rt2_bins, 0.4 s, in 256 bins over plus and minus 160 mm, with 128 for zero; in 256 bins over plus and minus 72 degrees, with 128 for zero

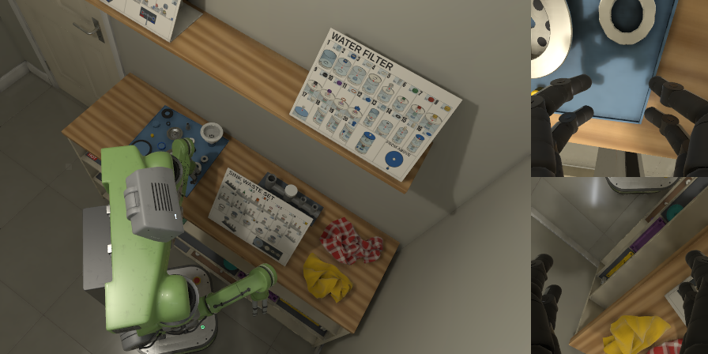R 361 -141 191, 0 0 -100, 0 100 0, 126, tips 18 -74 147, 18 74 147, -18 74 147, -18 -74 147. L 160 474 63, 0 0 -100, 83 -55 0, 56, tips 19 36 146, 18 -36 146, -18 -36 146, -18 36 146. Base. Camera 151 -428 1775, 20 43 -88, 97 -20 12

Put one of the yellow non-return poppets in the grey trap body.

0 129 128 128 128 128 128 0 128 128 128 128 128 128 128 128 128 128 128 128 95 138 136 123 130 143 199 128 115 128 128 140 128 128 141 128 128 115 128 128 128 128
